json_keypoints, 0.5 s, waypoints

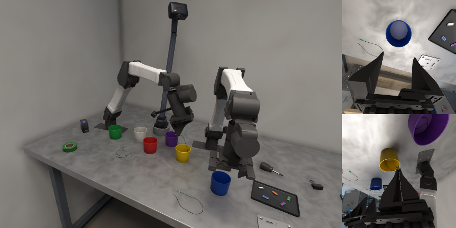R 190 140 115, -9 39 -92, -100 -2 9, 3. L 393 357 115, 3 -1 -100, 0 100 -1, 75. Camera 919 284 507, -90 -23 -37, -27 96 6
{"right": {"points": [200.1, 93.9, 225.4, 201.1, 140.7, 114.3, 177.9, 140.2, 116.3]}, "left": {"points": [388.7, 357.5, 234.4, 393.0, 404.4, 114.3, 392.8, 309.4, 114.8]}}

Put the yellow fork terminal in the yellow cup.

{"right": {"points": [225.0, 111.6, 192.4, 216.8, 154.1, 80.1, 198.1, 147.2, 80.6]}, "left": {"points": [388.7, 357.4, 234.4, 392.9, 404.3, 114.2, 392.7, 309.3, 114.7]}}
